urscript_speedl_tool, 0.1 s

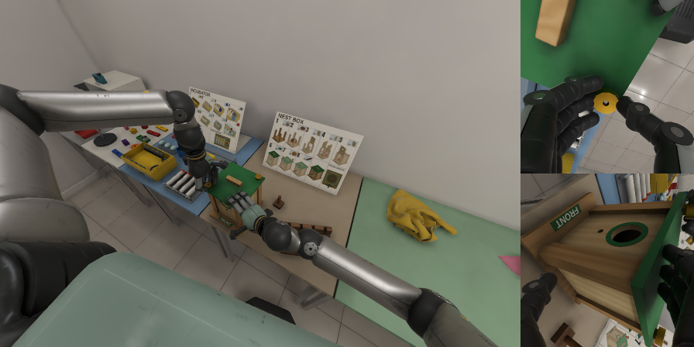R -70 587 336, -50 57 65, -35 -82 45, 109, tips 0 -64 145, 23 63 147, 0 63 146, -23 63 147. L -199 524 412, 0 100 1, -20 1 -98, 21, tips 0 18 144, 23 -14 145, 0 -20 147, -23 -15 145. Base. Head 20 48. Camera 730, 0 75 66, 100 0 0

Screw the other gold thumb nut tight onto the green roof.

speedl(in_tool([0.000, 0.000, 0.000, 0.00, 0.00, 0.00]), a=5) # right
rq_move(64) # right
set_thumb([0.000, 0.000, 0.000]) # right
set_index([0.000, 0.000, 0.000]) # right
set_middle([0.000, 0.000, 0.000]) # right
set_ring([0.000, 0.000, 0.000]) # right
speedl(in_tool([0.000, 0.000, 0.000, 0.00, 0.02, 2.25]), a=5) # left
rq_move(243) # left
set_thumb([0.000, 0.000, 0.000]) # left
set_index([0.000, 0.000, 0.000]) # left
set_middle([0.000, 0.000, 0.000]) # left
set_ring([0.000, 0.000, 0.000]) # left
set_base([0.000, 0.000, 0.00])
set_head([0.00, 0.00])
